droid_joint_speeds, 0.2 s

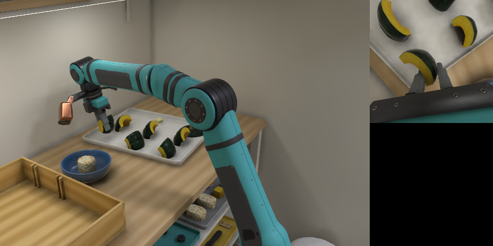R joints -3 23 73 -9 93 -82, 854 9 69, -17 -16 -97, -98 9 15, 26. Base. Camera -241 724 668, 63 -66 -42, -72 -69 1

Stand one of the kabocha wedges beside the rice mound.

[0.33, -0.12, 0.15, 1.08, -0.18, 0.33, 0.80, 0.000, 0.000, 0.00]
